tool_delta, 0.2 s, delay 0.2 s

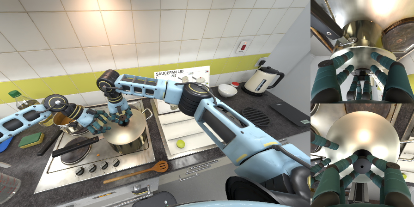R -167 430 324, 0 100 0, 91 0 42, 18, tips 20 -17 130, 19 18 131, -19 12 129, -19 -13 130. L -254 456 303, 55 82 13, -23 0 97, 37, tips 18 26 130, 19 -27 130, -19 -28 131, -19 28 131. Base. Camera 622, 0 70 71, 100 0 0

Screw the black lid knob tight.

R503500500500500627485t499525488i500464478m500469481r500532480 L505501508500500501504t500502501i500499501m500500500r500500500 B500500500
